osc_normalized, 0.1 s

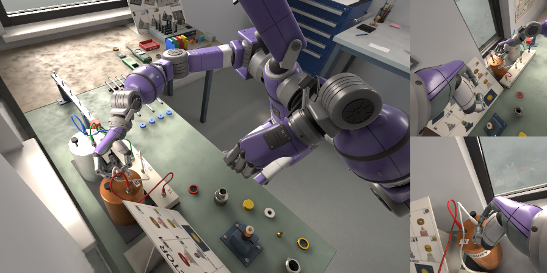R 710 110 163, -11 79 -60, 99 14 1, 2, tips 19 34 106, 18 57 108, 6 45 63, -10 43 55. L 467 305 332, -2 -14 -99, -99 14 0, 13, tips 17 -27 106, 18 -66 108, 7 -43 74, -10 -40 66. Base. Camera 713 503 720, -38 -57 -73, -88 45 11

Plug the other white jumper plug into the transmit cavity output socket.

[0.002, -0.008, -0.004, 0.000, 0.000, 0.000, 1.00, 0.005, 0.008, -0.001, 0.000, -0.012, -0.006, 0.000, 0.000, 0.000, 0.000, 0.000, 0.000, 0.000, 0.000, 0.000, 0.000, 0.000, 0.000, 0.75, 0.000, 0.000, 0.000, 0.000, 0.000, 0.000, 0.000, 0.000, 0.000, 0.000, 0.000, 0.000, 0.000, 0.000, 0.000]
